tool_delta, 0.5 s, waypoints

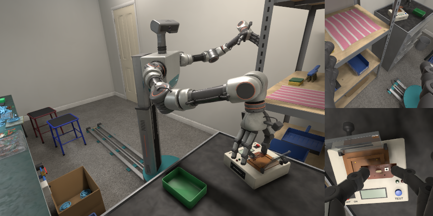R 305 390 491, 13 98 -18, -95 7 -32, 32, tips 0 -23 145, 23 82 143, 0 27 146, -23 82 143. L 621 99 1330, -11 49 -87, -99 -5 10, 126, tips 0 76 145, 23 -74 147, 0 -74 147, -23 -74 147. Base. Camera 500, -3 39 92, 100 7 0

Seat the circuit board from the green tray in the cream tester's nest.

R503468526493477495485t500504499i500500500m500493498r500500500 L500501499500500500500 B500500500
